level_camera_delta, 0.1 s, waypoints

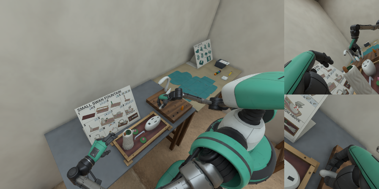R 184 792 741, -1 100 -1, -66 0 75, 11, tips 15 33 125, 23 59 125, 6 59 126, -10 41 57, -22 41 52. L -141 729 380, 40 64 66, -33 77 -55, 83, tips 15 2 125, 24 -96 126, 7 -96 125, -10 -41 66, -22 -39 59. Base. Camera 889, 3 67 74, 100 -4 0

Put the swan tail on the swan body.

R483489441499500499489t500513496i499496499m500492497r499501499l501500501 L500500500500501500501t500500500i500500500m500500500r500500499l500500500 B500500500
